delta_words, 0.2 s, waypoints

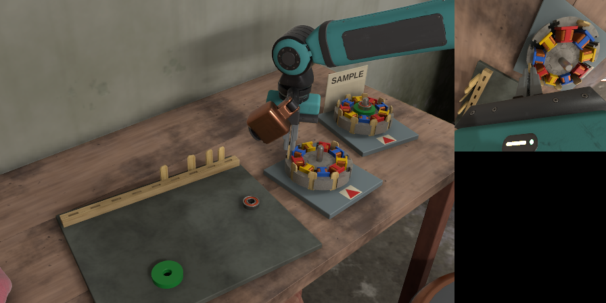R 141 626 929, 0 100 0, 98 0 -18, 3. Camera 710, 0 57 82, 100 0 0

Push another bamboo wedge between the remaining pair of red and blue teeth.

R down 9 close 3
